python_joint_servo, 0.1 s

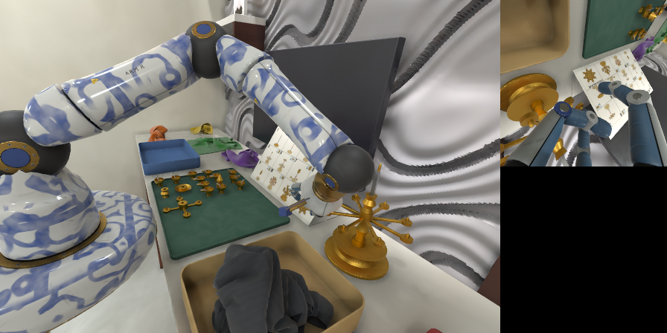R joints -4 59 -53 95 91 88 -139, 586 -111 951, 40 60 -70, 37 59 72, 48, tips 0 28 102, 30 17 147, -29 17 147. Torso joints 574. Base. Camera 203 -461 1255, 46 80 -39, 87 -48 4
arm.servo_j([-0.068, 1.028, -0.926, 1.658, 1.587, 1.534, -2.419])
arm.gripper.move(0.048)
arm.move_thumb(0.000, 0.028, 0.102)
arm.move_index(0.030, 0.017, 0.147)
arm.move_middle(-0.029, 0.017, 0.147)
torso.move(0.574)
base.move(0.000, 0.000, 0.000)

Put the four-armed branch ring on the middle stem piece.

arm.servo_j([-0.143, 1.025, -0.908, 1.731, 1.510, 1.570, -2.570])
arm.move_index(0.030, 0.017, 0.146)
